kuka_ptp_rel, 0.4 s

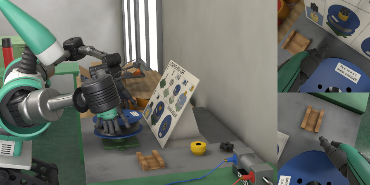R joints 125 44 -95 131 -83 91 18, 415 -65 104, 34 50 -79, -19 -79 -58, 0, tips 64 96 80, 23 80 105, 4 84 111, -13 79 106, -43 64 90. L joints 127 41 -100 117 100 -85 143, 456 45 108, -13 -56 -82, -36 -74 57, 0, tips 64 -96 80, 23 -80 106, 5 -83 111, -13 -78 106, -32 -69 92. Torso joints 144. Base. Camera 149 -1483 629, 23 93 -27, 97 -25 -4

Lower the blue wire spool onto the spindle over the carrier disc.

R: PTP_REL {A1 -1.25, A2 -0.08, A3 -1.04, A4 -0.05, A5 -1.80, A6 -0.85, A7 -0.03}
R: SET_little({little_x 0.3, little_y -1.0, little_z -0.2})
L: PTP_REL {A1 -1.14, A2 0.06, A3 -0.73, A4 0.01, A5 -1.34, A6 0.89, A7 -0.04}
L: SET_ring({ring_x -0.3, ring_y -0.5, ring_z -0.6})
SET_base({forward 0.3, left 0.0, turn_left -0.01})
